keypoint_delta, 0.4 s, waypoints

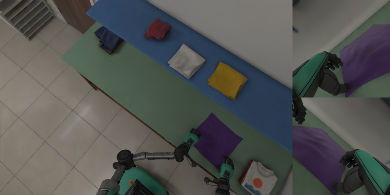R 488 1190 -111, 18 93 33, 45 -37 81, 57, tips 15 12 124, 21 85 125, 4 85 126, -12 84 121, -28 87 109. L 323 1191 50, 28 93 26, -66 38 -65, 54, tips 15 -15 125, 21 -84 125, 4 -85 125, -13 -85 122, -28 -87 109. Base. Camera 1219, 0 96 27, 100 0 0

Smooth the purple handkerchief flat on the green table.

R492504492500502495505497503t501494500i499500501m500500500r500500500l500500500 L488506483492505495506497509t500511500i500501500m500500500r500501500l500501500 B500500500
